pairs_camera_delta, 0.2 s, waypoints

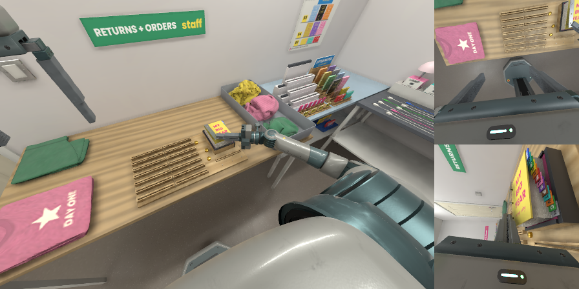R 8 -43 757, -97 -5 23, 13 70 70, 2. L -326 -36 277, 0 66 75, 89 -35 31, 128. Base. Camera 1463, 0 -66 -75

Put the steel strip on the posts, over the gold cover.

R: position x=+0 y=+4 z=+4 rotation rx=-0.3 ry=-0.1 rz=+0.1 grip=-2 | L: position x=-1 y=+0 z=+0 | base forward=+0 left=+0 turn_left=+0.0
